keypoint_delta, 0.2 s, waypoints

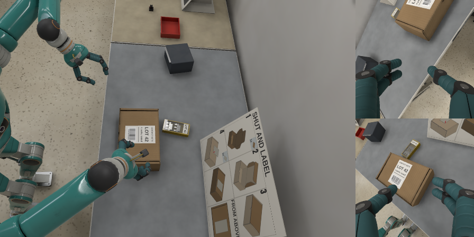R -15 843 369, 31 76 57, 57 33 -75, 64, tips 0 -41 146, 12 40 147, -12 40 146. L -191 884 711, 62 77 -13, -71 49 -51, 47, tips 0 32 146, 12 -32 147, -12 -31 146. Base. Camera 1045, 11 85 52, 99 -13 0

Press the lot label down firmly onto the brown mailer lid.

done
